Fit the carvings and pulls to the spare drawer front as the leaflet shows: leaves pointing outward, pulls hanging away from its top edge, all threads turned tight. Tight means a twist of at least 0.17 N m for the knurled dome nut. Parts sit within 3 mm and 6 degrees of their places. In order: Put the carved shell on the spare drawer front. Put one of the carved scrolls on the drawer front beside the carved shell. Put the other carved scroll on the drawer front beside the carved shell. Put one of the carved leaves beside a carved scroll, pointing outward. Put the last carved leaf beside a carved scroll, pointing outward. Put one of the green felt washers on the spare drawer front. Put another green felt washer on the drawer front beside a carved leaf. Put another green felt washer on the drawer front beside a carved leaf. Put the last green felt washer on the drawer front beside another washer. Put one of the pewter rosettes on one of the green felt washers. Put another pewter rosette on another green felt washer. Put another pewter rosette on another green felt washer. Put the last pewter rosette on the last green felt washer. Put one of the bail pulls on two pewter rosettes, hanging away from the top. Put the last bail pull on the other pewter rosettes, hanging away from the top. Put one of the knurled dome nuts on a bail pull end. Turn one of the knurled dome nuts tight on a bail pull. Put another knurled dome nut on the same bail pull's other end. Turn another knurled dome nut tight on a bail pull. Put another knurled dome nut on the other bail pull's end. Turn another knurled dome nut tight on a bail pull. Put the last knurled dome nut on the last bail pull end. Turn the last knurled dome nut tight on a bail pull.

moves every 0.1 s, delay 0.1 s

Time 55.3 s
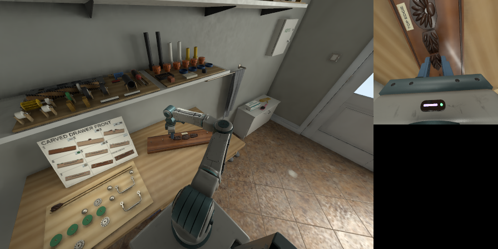C542 R473677414500600500507500400027e546613365

hold
R494502499e496505502
R489505498499499500500
R488508498
R491508499500499500500
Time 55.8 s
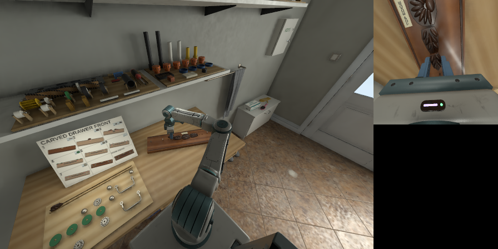C542 R471677413500600499508499400027e544614366

R495508500
R498507500
R500507500
R500507500
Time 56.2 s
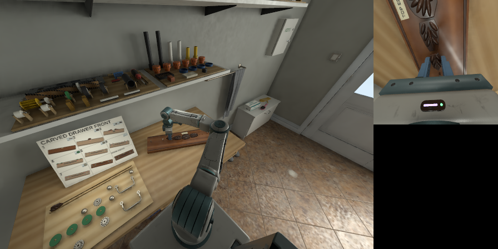C542 R468681413500600500508500400027e542615367

R500507500
R500506500
hold
hold
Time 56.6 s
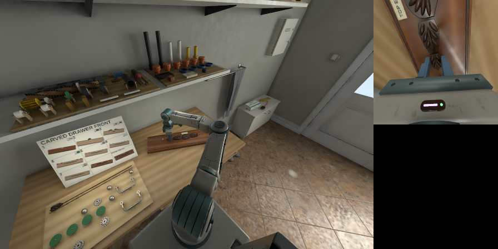C542 R469683413500600500508500400027e542616367

hold
R500500500500500500510
hold
hold
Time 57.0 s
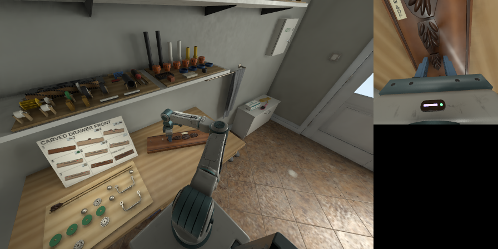C542 R469683413500600500508500400037e542616367

hold
R500495500e501501501
R500487500e501498500
R497478497500499500505
R491472492500497500500
